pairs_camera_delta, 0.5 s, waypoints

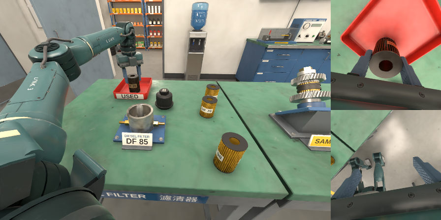R 441 49 82, 0 81 59, 83 33 -45, 110. L -163 -155 645, 0 81 59, 85 -32 43, 56. Base. Head 34 36. Camera 339, 0 -81 -59

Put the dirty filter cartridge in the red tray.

R: position x=+0 y=+0 z=+0 | L: position x=+0 y=+11 z=+8 rotation rx=+0.0 ry=-0.4 rz=-0.3 grip=-10 | base forward=+0 left=+0 turn_left=+0.0 | head pan=-0.2 tilt=+0.0
